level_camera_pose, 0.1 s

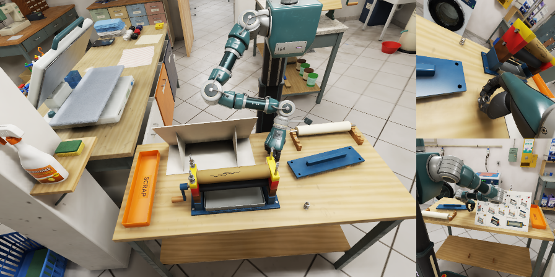R 233 774 623, -2 100 -5, -46 -5 -89, 10, tips 15 34 124, 24 58 124, 6 59 125, -10 43 56, -22 42 51. Base. Camera 1630, -7 71 70, 100 10 0
R558694406498600495454495411010t500500500i500500500m500500500r500500500l500500500 B500500500

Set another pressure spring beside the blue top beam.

R558696406498600495454495411000t500514495i499495498m499492496r500499500l501499501
